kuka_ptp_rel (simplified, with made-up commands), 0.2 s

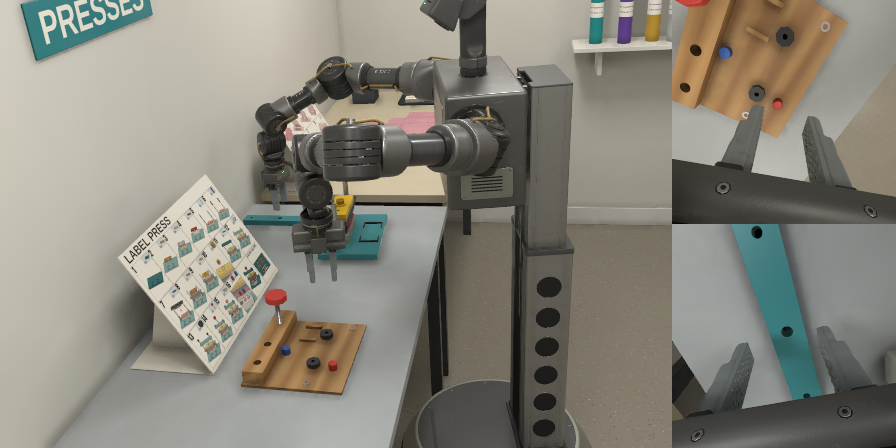R joints 92 33 -125 60 -61 18 -46, 619 -420 854, -1 0 -100, 24 97 0, 58. L joints 115 48 -119 129 -72 7 80, 421 320 991, 0 0 -100, -100 -5 0, 36. Torso joints 756. Base. Camera 258 1687 1759, 8 -90 -43, -99 -4 -9

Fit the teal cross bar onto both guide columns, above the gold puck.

R: PTP_REL {A1 -2.52, A2 -1.47, A3 -0.05, A4 -3.65, A5 1.38, A6 0.77, A7 -2.28}
L: PTP_REL {A1 -0.13, A2 0.08, A3 -0.05, A4 -0.01, A5 0.06, A6 -0.17, A7 -0.09}
SET_torso({t1 1.0})
